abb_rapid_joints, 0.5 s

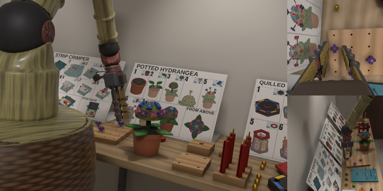R joints -36 39 15 91 -24 38 117, 562 303 66, 12 -23 -97, -87 -49 1, 33. Torso joints 259. Base. Camera -255 -707 412, 67 72 -19, 74 -66 8
MoveAbsJ [-36.2,39.3,15.5,91.4,-24.2,38.3,116.6], vmax, fine, tool0;
g_MoveTo 33.3;
Set_torso [259.1];
Set_base [0.0,0.0,0.0];

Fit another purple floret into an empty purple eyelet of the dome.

MoveAbsJ [-36.4,40.7,16.2,90.6,-25.5,37.3,117.7], vmax, fine, tool0;
